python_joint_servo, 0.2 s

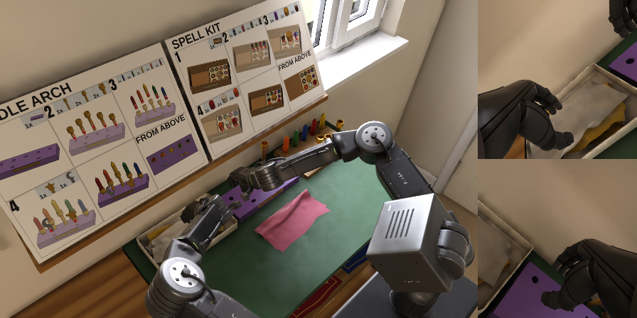R joints 107 25 -120 92 55 -53 87, 638 -84 111, 14 0 -99, 99 -2 14, 38, tips 12 14 104, 18 65 105, 3 65 105, -11 64 103, -23 67 92. L joints 111 24 -124 94 66 -51 83, 614 87 112, 4 0 -100, -100 1 -4, 37, tips 12 -15 105, 17 -64 105, 3 -65 105, -11 -65 102, -23 -66 92. Torso joints 650. Base. Camera 23 444 1091, 53 -45 -72, -65 -76 0
right.servo_j([1.862, 0.432, -2.102, 1.598, 0.966, -0.931, 1.517])
right.gripper.move(0.038)
right.move_thumb(0.012, 0.014, 0.104)
right.move_index(0.018, 0.065, 0.105)
right.move_middle(0.003, 0.065, 0.105)
right.move_ring(-0.011, 0.064, 0.103)
right.move_little(-0.023, 0.067, 0.092)
left.servo_j([1.945, 0.427, -2.168, 1.637, 1.150, -0.896, 1.441])
left.gripper.move(0.037)
left.move_thumb(0.012, -0.015, 0.105)
left.move_index(0.017, -0.064, 0.105)
left.move_middle(0.003, -0.065, 0.105)
left.move_ring(-0.011, -0.065, 0.102)
left.move_little(-0.023, -0.066, 0.092)
torso.move(0.650)
base.move(0.000, 0.000, 0.000)

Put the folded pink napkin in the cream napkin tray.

right.servo_j([1.862, 0.429, -2.101, 1.595, 0.967, -0.931, 1.516])
right.move_middle(0.003, 0.064, 0.105)
right.move_ring(-0.011, 0.065, 0.103)
left.servo_j([1.945, 0.428, -2.169, 1.636, 1.150, -0.894, 1.440])
left.gripper.move(0.038)
left.move_thumb(0.012, -0.014, 0.105)
base.move(0.000, -0.056, -0.003)
